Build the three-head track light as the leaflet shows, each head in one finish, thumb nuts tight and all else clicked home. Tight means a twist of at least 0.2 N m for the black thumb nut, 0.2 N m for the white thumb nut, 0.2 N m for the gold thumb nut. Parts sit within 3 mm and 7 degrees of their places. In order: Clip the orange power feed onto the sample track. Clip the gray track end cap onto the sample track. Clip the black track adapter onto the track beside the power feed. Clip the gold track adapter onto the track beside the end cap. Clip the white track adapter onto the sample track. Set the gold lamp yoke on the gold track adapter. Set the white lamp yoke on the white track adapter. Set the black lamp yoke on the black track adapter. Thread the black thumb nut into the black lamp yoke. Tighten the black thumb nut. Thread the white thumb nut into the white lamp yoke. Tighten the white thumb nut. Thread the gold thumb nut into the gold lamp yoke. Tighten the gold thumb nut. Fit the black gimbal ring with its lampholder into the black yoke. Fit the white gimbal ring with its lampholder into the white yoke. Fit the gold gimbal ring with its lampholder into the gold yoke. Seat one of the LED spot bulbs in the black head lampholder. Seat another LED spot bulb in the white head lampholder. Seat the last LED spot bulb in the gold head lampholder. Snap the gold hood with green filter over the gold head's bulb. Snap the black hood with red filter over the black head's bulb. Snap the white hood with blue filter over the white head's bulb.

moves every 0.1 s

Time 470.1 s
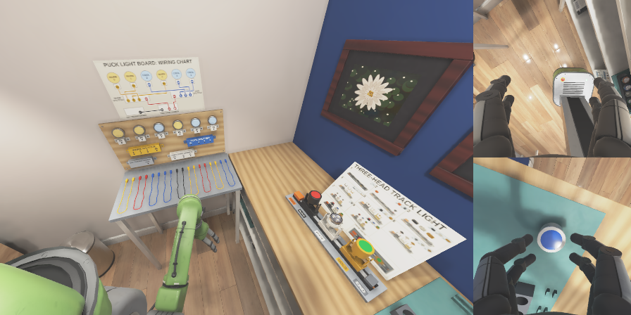C538 R672678184500600500421500439058t519463646i518537647m482537647r482463646e600620212 L465678329500600500597500478126t518574647i518426647m482426647r482574647e460641256

hold
hold
R501505500
R502512500
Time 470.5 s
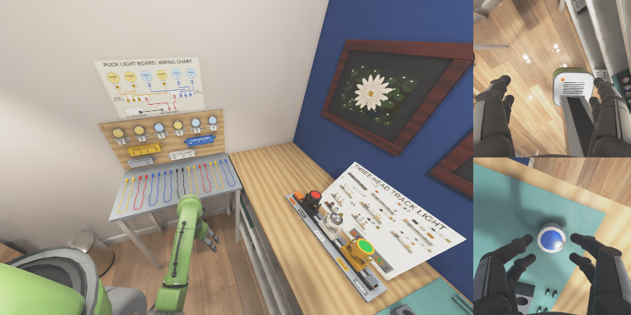C538 R672679184500600500421500439058t519463646i518537647m482537647r482463646e600620212 L465678329500600500597500478126t518574647i518426647m482426647r482574647e460641256

R501519499
R499521499500501500500
R498516500
R499508500
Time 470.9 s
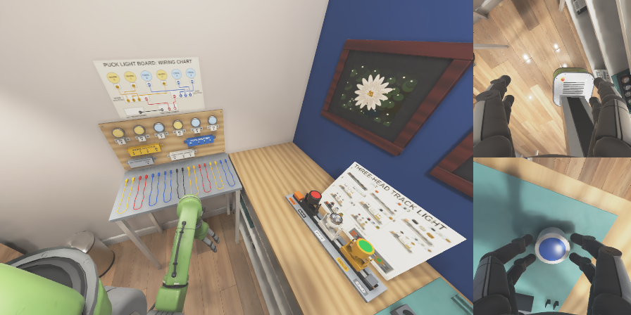C538 R672687184500600500420500440058t519463646i518537647m482537647r482463646e601623212 L465678329500600500597500478126t518574647i518426647m482426647r482574647e460641256

hold
hold
hold
hold
Rt499504501i500495500m500495500r500505500
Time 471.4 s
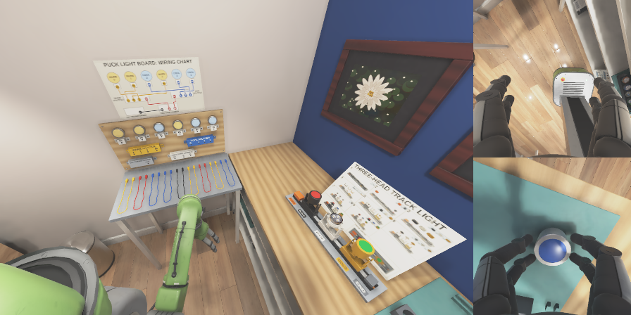C538 R672688184500600500420500440058t519463646i518537647m482537647r482463646e601623212 L465678329500600500597500478126t518574647i518426647m482426647r482574647e460641256

hold
Rt500505500i500495500m500495500r500505500
Rt500505500i500495500m500495500r500505500
Rt500505500i500495500m500495500r500505500
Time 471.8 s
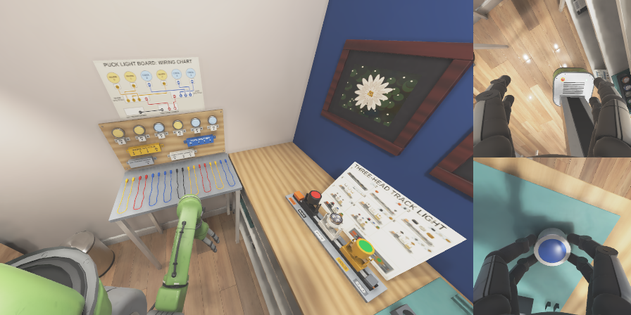C538 R672688184500600500420500440046t518469647i518531647m482531647r482469646e601623212 L465678329500600500597500478126t518574647i518426647m482426647r482574647e460641256

Rt500505500i500495500m500495500r500505500
Rt500506498i500491498m500492498r500508498
Rt500519494i500472490m500472491r500527491
Rt500531487i500456479m500456479r500543480
Rt500534484i500452474m500453474r500547475
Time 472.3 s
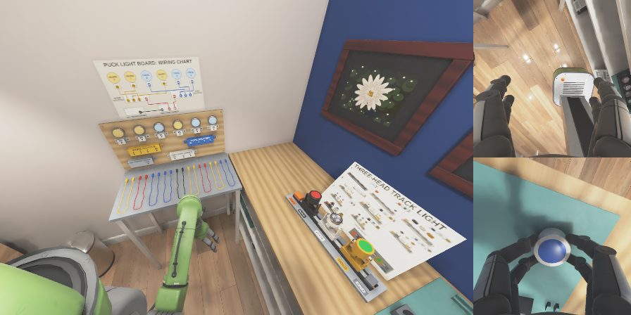C538 R672688184500600500420500440040t519472646i518528646m482528646r482472646e600623212 L465678329500600500597500478126t518574647i518426647m482426647r482574647e460641256

Ri500453475m500454475
Rt499533485
Rr500545476
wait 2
R499490501
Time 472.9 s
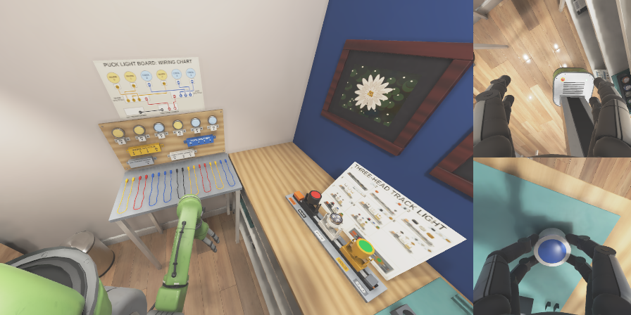C538 R672688184500600500420500440039t520473645i518528646m482527646r482473646e600623212 L465678329500600500597500478126t518574647i518426647m482426647r482574647e460641256

R499480503
R498474509
R495475518
R494477533
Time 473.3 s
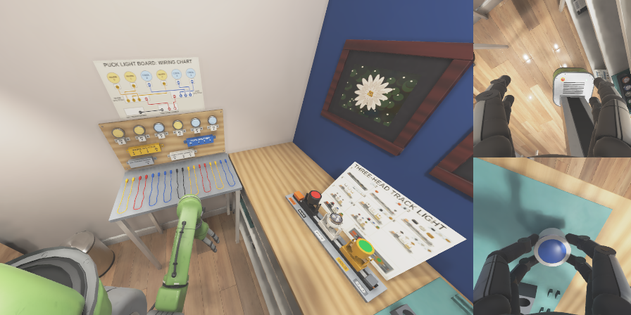C538 R672679188501600500420500440039t520473645i518528646m482527646r482473646e599621214 L465678329500600500597501478126t518574647i518426647m482426647r482574647e460641257

R492481545
R490484551501499501500
R489484553
R489484553
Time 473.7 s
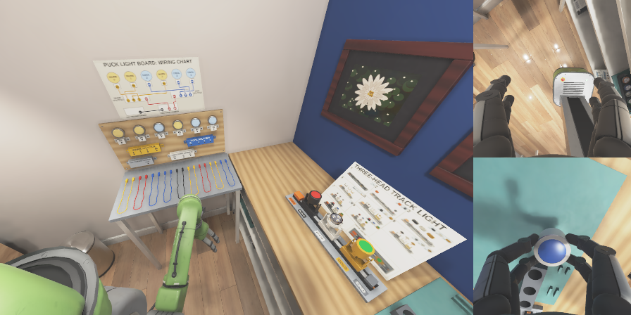C538 R668671208501600500421500439039t520473645i518528646m482527646r482473646e593621222 L465678329499600500597501478126t518574647i518426647m482426647r482574647e460641256

R488485552
R487485552
R487484552
R486484552500499500500
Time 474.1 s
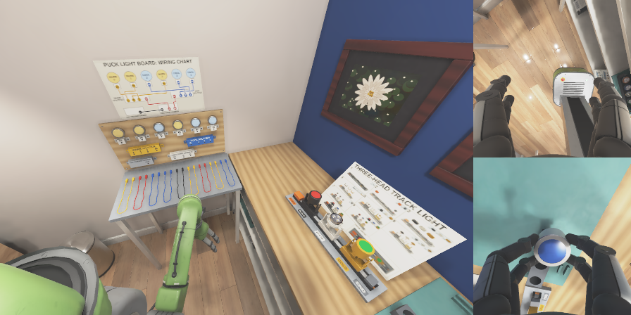C538 R664665230501600500421500439039t520473645i518528646m482527646r482473646e589620229 L465678329499600500597501478126t518574647i518426647m482426647r482574647e460641256

R485484552
R484485551
R484485551501500501500
R483484551
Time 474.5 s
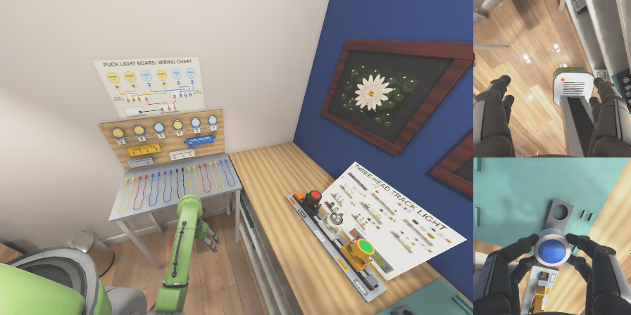C538 R658659252501600499421500438039t520473645i518528646m482527646r482473646e585618236 L466678329500600500597501478126t518574647i518426647m482426647r482574647e460641256

R483484550501499501500
R482484549
R481484549
R480484549
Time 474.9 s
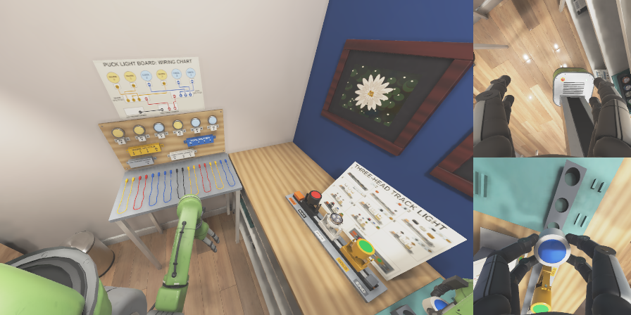C538 R651652273500600499422500438039t520473645i518528646m482527646r482473646e584614242 L465678329500600500597501478126t518574647i518426647m482426647r482574647e460641256

R480484549i501453475m501454475r501545476
R480484548i501453475m501454475r501545476
R479484548501499500500i501453475m501454475r501545476
R478488548i501453475m501454475r501545476
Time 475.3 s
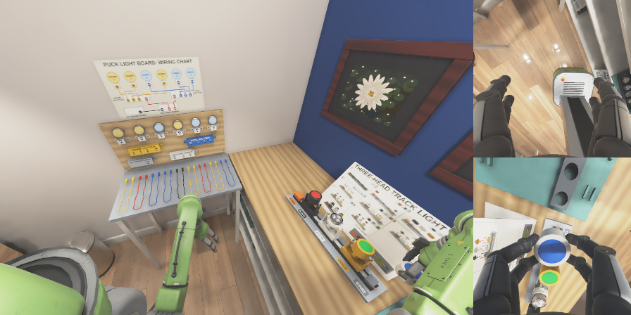C538 R642646294500600499422500437039t520473645i518528646m482527646r482473646e585610250 L465678329500600500597500478126t518574647i518426647m482426647r482574647e460641256

R477492548i501453475m501454475r501545476
R476495549i502453475m502454475r502545476
R475497549i502453475m502454475r502545476
R474499548t498532486i502453475m502454475r502545476
